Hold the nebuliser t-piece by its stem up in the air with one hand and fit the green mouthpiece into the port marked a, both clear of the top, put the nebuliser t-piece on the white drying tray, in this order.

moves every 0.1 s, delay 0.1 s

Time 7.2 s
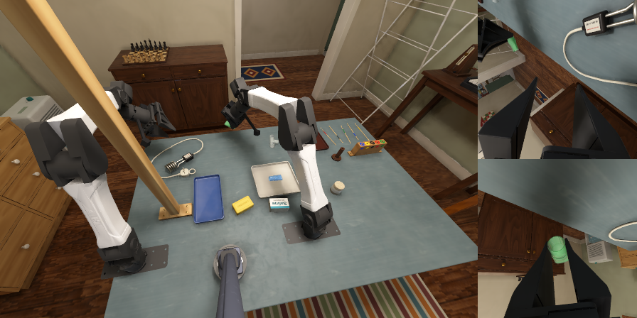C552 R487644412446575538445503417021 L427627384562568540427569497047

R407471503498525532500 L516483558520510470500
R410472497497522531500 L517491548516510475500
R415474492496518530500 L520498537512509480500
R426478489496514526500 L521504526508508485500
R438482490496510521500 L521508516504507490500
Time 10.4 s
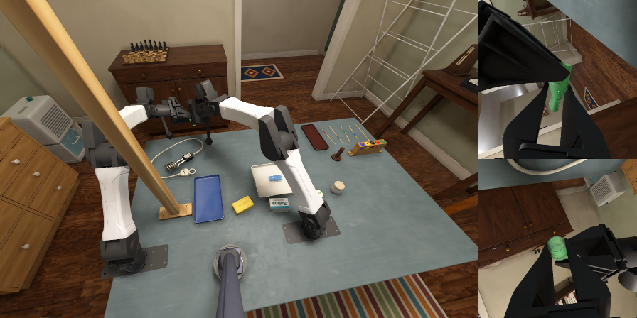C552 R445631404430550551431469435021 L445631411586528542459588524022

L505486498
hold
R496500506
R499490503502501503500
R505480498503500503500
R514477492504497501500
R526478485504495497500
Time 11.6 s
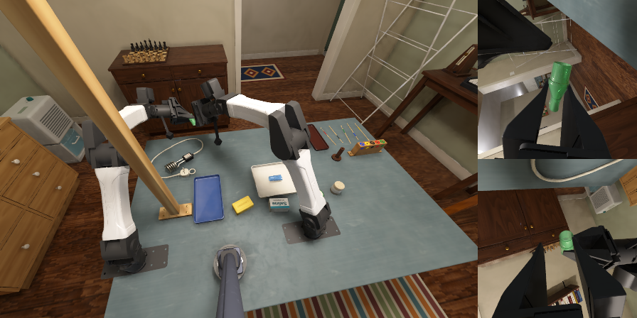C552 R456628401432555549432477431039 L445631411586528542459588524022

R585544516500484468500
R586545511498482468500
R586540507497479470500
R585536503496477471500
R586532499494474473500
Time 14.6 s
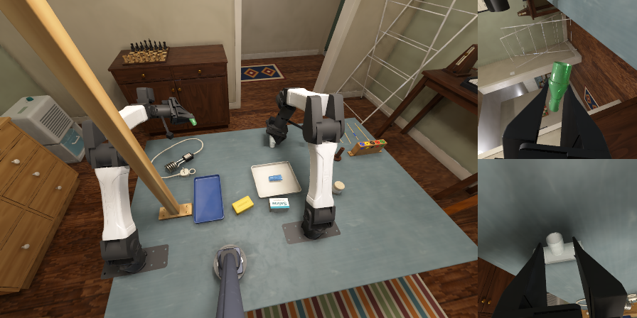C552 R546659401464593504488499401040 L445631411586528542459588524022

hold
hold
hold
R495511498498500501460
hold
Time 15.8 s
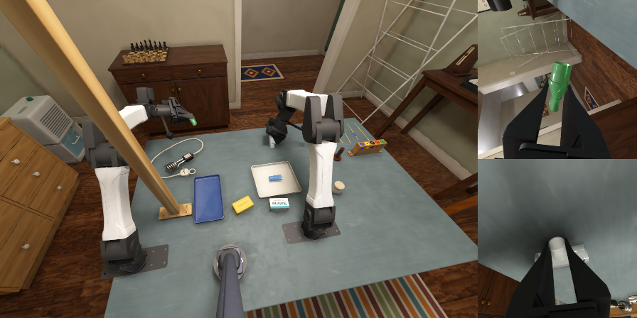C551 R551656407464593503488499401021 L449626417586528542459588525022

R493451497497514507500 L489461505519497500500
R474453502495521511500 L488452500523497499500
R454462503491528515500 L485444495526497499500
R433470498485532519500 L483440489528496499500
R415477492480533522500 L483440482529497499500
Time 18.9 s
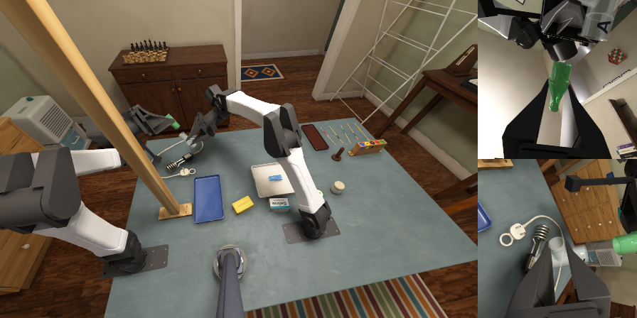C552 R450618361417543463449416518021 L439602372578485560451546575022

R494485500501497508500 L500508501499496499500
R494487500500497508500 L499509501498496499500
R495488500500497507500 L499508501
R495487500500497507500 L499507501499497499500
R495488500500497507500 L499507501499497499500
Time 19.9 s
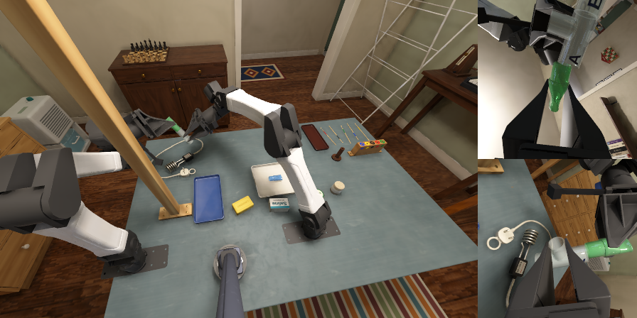C552 R450612360415536461455412516021 L439605372576486564449550571022

hold
R497495500502497505500 L500499501504499501500
R498495499504496507500 L500497501507498502500
R497495500505495508500 L499497501508498503500
R497495501507496508500 L498501503507498504500
R498488501509499506500 L495510505502496503500
R499480502511501504500 L491519507497495502500
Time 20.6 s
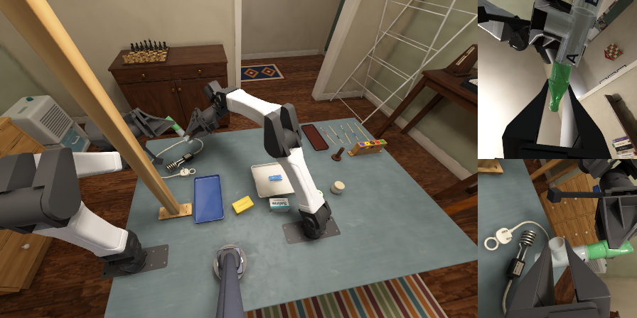C552 R450612360415534460457410513021 L439604373576485564448545572022

R499479503509504501500 L491523508494495502500
R499480503507505498500 L492526507493495502500
R498481503506506496500 L498529503493498502500
R496480501505506496500 L503529499493501503500
R496479499504506496500 L506529497493503503500
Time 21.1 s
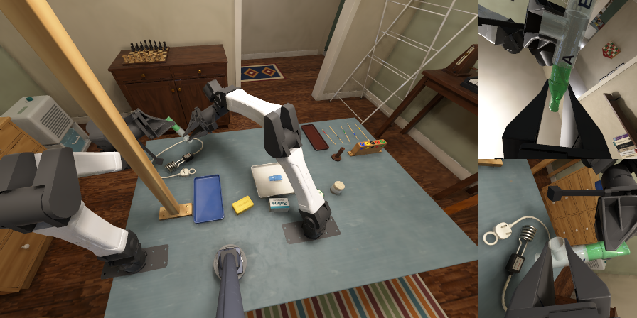C552 R449612361415538464455411511020 L437606374574486566445544571022

R496479498 L507529496
R498478498503504499500 L506526496
hold
L505520496
hold
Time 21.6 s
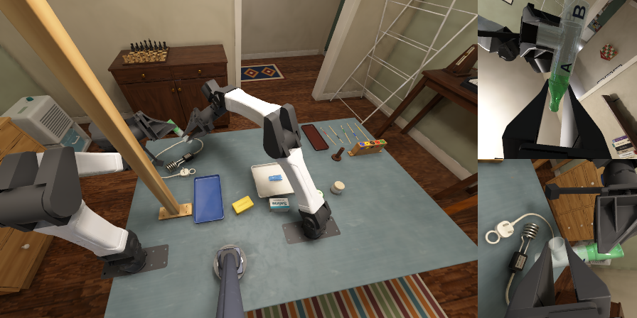C552 R448613361416542466452413513020 L438609374575489565445543571022

R501474497504501503500 L505516496495503501500
R503471493501498506500 L509508492499507502500
R505465489499495510500 L513501487502511504500
R505454485499492515500 L518506482499515504500
R505440481501489520500 L522516476494518503500
R502421476506487527500 L527536469484520501500
R501400471512484534500 L531558460473522498500
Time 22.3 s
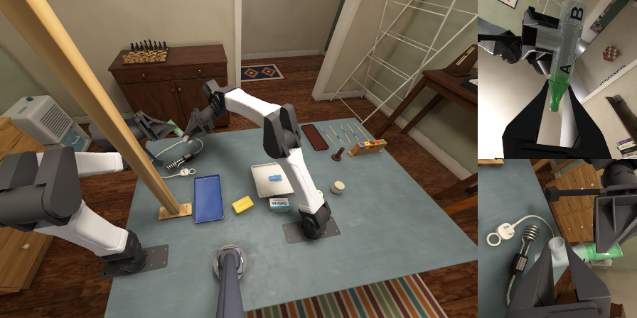C552 R448613361416541464452413514020 L439609373577489562446541574022

R500378467520483540500 L535580451460524496500
R501357464527482546500 L539598441450525493500
R502345460531481550500 L542607434443526492500
R503336457533480553500 L544612428440528491500
R504331455534479554500 L545613426438528491500
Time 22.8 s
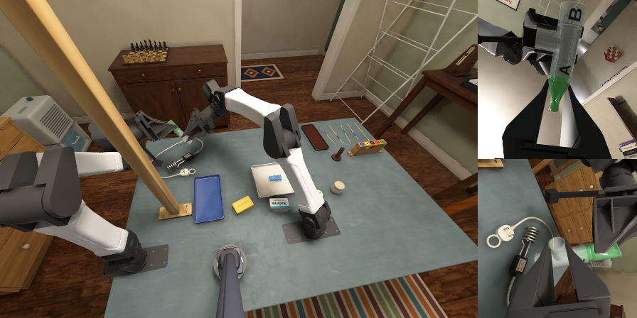C552 R448611359416540463453413513020 L440610372578490562447543574022

R504329453534479555500 L546612423438530491500
R504333454532477555500 L547605422441531491500
R504341456530477554500 L546597425445532491500
R501361465525481547500 L541584438454527493500
R497384475520486538500 L534569454464521495500
R495411484515491529500 L526552468474515497500
R494438492510496519500 L517535482484509499500
R497467499505499509500 L509515493494503500500
R499492504502502501500 L502499500502499500500
R500497504501503499500 L501496501503498500500
R500496504 L501496501
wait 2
R502490497499497505500 L508499491500505501500
R503484492498493510500 L513502483497511501500
R503471489500490516500 L518510475493516501500
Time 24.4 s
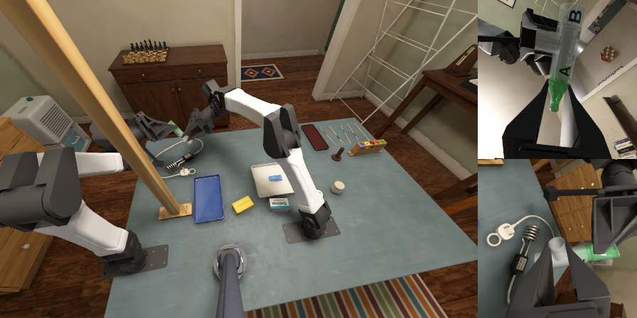C552 R448613361416542465451414514020 L439610373576490564445543572022

R503454484503487522500 L523521468488521500500
R505427479508484530500 L528536460480525499500
R506398474514482537500 L534554451471529497500
R505369468522481544500 L540578438458532494500
R505344462528479551500 L547602424445534492500
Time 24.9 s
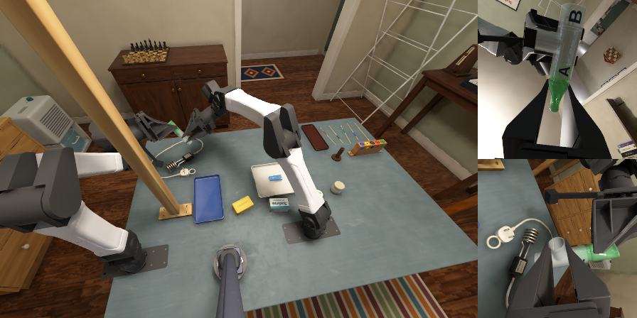C552 R448612359416539462454412513020 L440610372579490561448542574022

R508330456532477555500 L551612415438536490500
R510320451535476558500 L554617408433538489500
R512315449537475560500 L554616405432538489500
R513313447537474561500 L554614402432539488500
R514316447537473562500 L554610402432540488500
R513324449535473560500 L553605405435540489500
R506346460530478552500 L546593422445534491500
R498372473524484543500 L538579442456526494500
R493402483518490532500 L529559461468518496500
R490433493512495520500 L518538480480510498500
R492466500507500509500 L509515495491503499500
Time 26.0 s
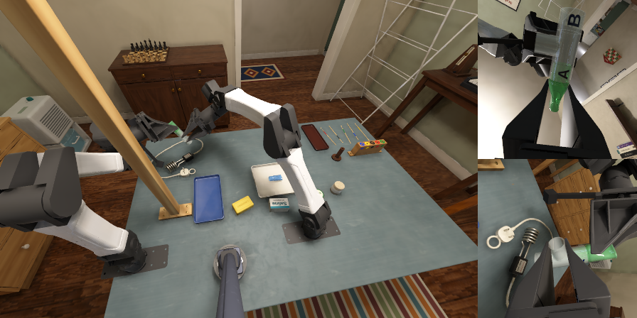C552 R448611359416539463454412513020 L440611372579491561448544573022

R494494506502503500500 L500498506500497500500
R495500506501503499500 L499496507501497500500
R495499505 L500497507501497500500
R495498504501502499500 L500497506
L501498505
L501498505
R495499504501502499500 L500496505501498500500
R499513503498502495500 L497483507507496501500
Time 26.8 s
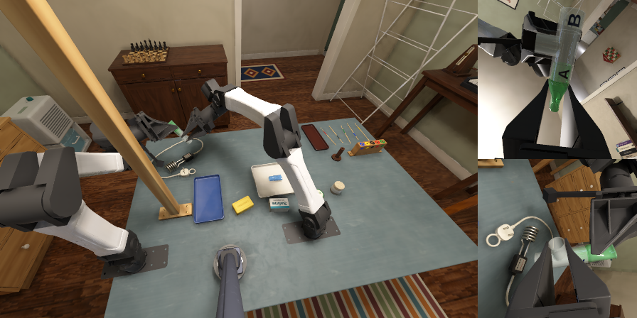C552 R448612360416541464452413513020 L439610373577490563446542573022

R503527503495502490500 L493469509512494501500
R505532502494503488500 L491464510514493501500
R505531502
R502515500497501494500 L496478505508497501500
R498499498500499500500 L502492501502501500500
R498495498500499501500 L503495500501501500500
R498495498 L503496500
R498495499 L502496500501501500500
hold
hold
L501495501501501500524
L501496501
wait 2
L501496500
L501496499
L501495496502502501500
R499497500500500501500 L500494490503504501500
R499498500501500500500 L497493483503506501500
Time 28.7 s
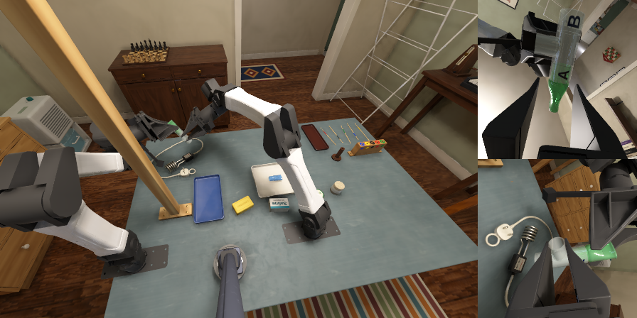C552 R448612360416541464452413513020 L439610373577490563446542573046

R502500503505501499500 L488496478502504500500
R506504506510503497500 L475500477499500499505
R516512512517505492500 L461507481494493497500
R529520517523508487500 L451510490490487496511
R549524519528510482500 L441505504490481497500
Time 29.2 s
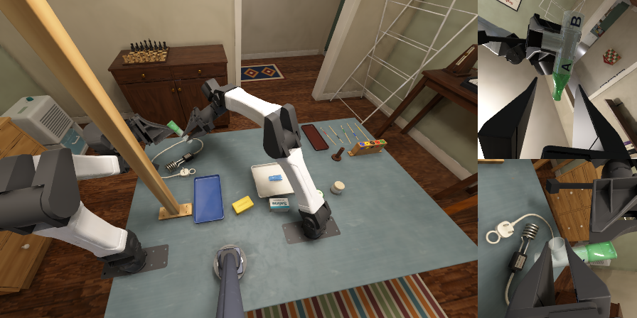C552 R449615362417545468450414510020 L432611369576491565445544571059

R570524521532511478500 L434500515491476498509
R587523520534511474500 L430500520491474498500
R596523516535510471500 L427499522492473499506
R600526510532508469500 L431497519494475499500
R602530502529505467500 L439499513495479499500
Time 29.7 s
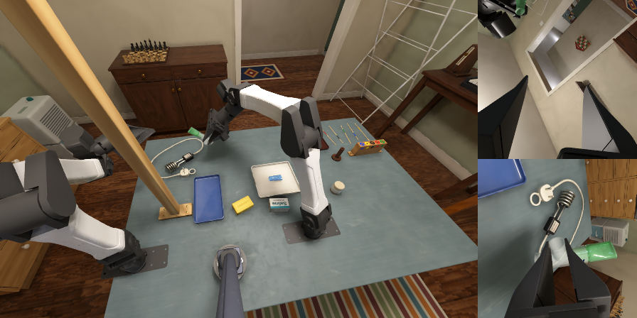C552 R468623367426567492433426496020 L412613372559495581432552552074

R602533496525503466500 L454501508495484499500
R603534491522502465500 L469502506
R604533487519500464500
R604530483517499464500
R600526480515498465500
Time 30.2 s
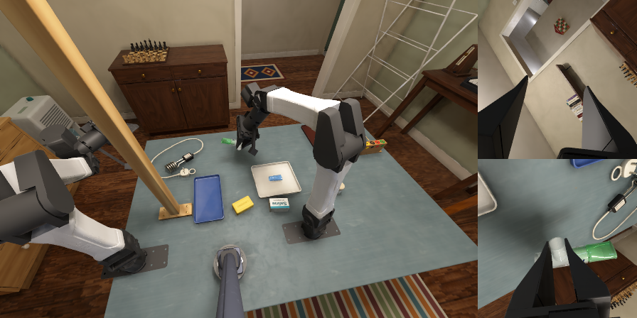C552 R500633365453587517412455485020 L398612374544498590425555537074

R595524478513498467500
R582524478511499472500 L492500504
R568524481510499477500
R551524484507499483500
R535523489505499488500
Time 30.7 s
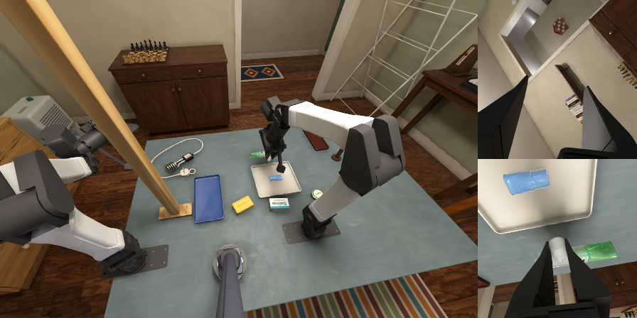C552 R530642356484595528402489482020 L397613374544499590425555537074

R521519496503499492500
R512514501502499495500
R507508504
hold
hold
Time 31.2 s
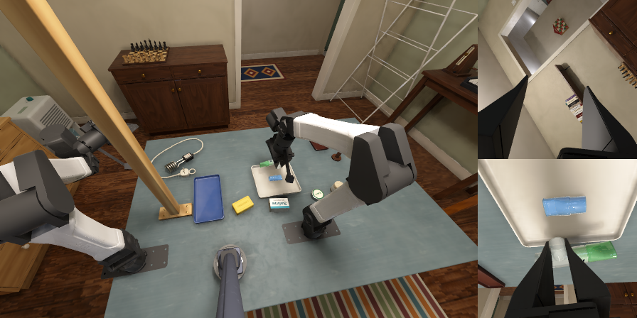C552 R538649352493596529402499481020 L397613374543499590425555537074

hold
R494506507504502505500
R486509511506503510500
R485518508505504512500
R488526503503505511500
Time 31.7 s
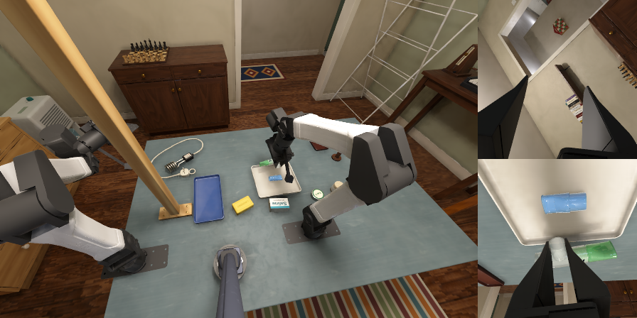C552 R538650353492595530402498481020 L397613374543499590425555537074

R492528501501505509500
R496527499500504506500
R497523500499503504500
R498521500
R499518499498502502500
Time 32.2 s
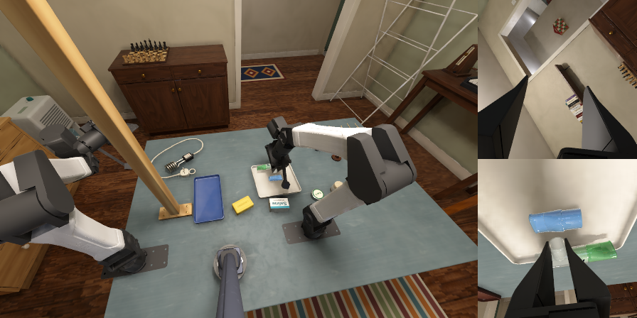C552 R536658352486594531402491484020 L397613374543499590425555537074

R500514498
R500510499
R500508500499502501500
hold
hold
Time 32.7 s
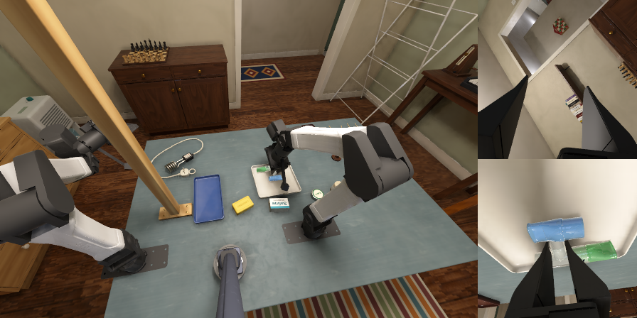C551 R540656358486594530402490484020 L402608380543499590425555537074

hold
hold
R500508499498502501510
R500507497498502501507
R500506496497502501500
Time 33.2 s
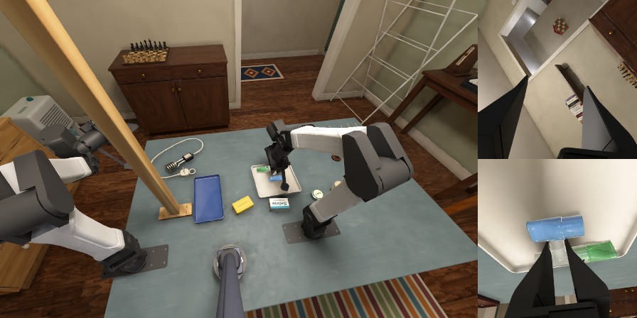C551 R540656358486594530402490484025 L402608380543499590425555537074

R501502495
R501495494
R501487493
R503479490496501500500
R504471488496501500509
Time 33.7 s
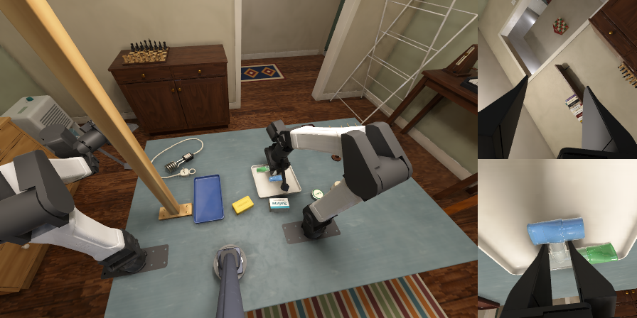C552 R536661351486595528402490484027 L397613374543499590425555537074

R505460488497501500500
R505454488497500500522
R506447489498500500500
R506442491500499501516
R504442495502499502500
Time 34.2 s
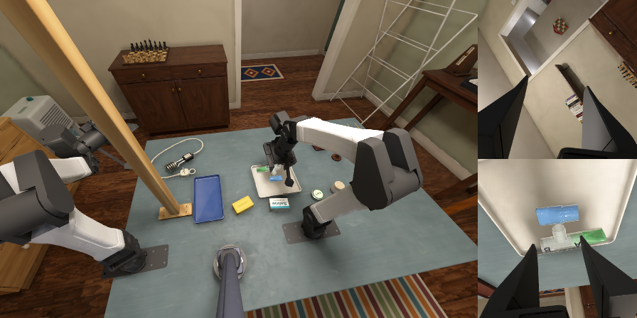C552 R537648349487595527402491485069 L397613374543499590425555537074

R503446497504499502500
R502459496503499502500
R502473495502499501500
hold
R502491495
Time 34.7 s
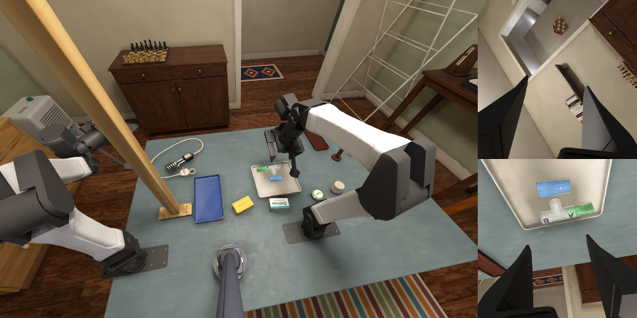C552 R537633350485593532402489484073 L397613374543499590425555537074

hold
hold
hold
R500491500
hold
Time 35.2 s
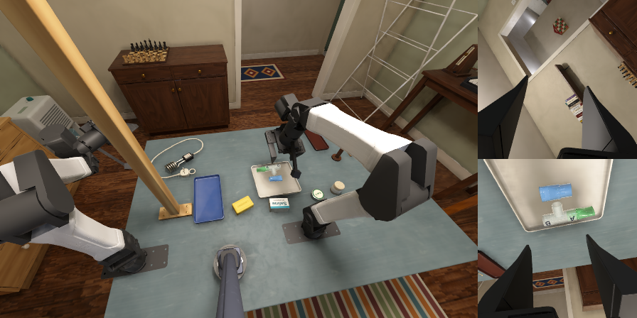C552 R537634348485594531402490485073 L397613374543499590425555537074

hold
hold
hold
hold
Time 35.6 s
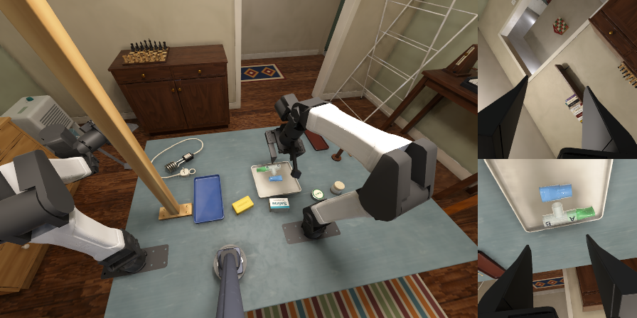C552 R537634348485594531402490485073 L397613374543499590425555537074

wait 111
R500493500
hold
hold
hold
hold
hold
hold
hold
hold
hold
hold
hold
hold
hold
hold
hold
hold
hold
hold
hold
hold
hold
hold
hold
hold
hold
hold
hold
hold
hold
hold
hold
done
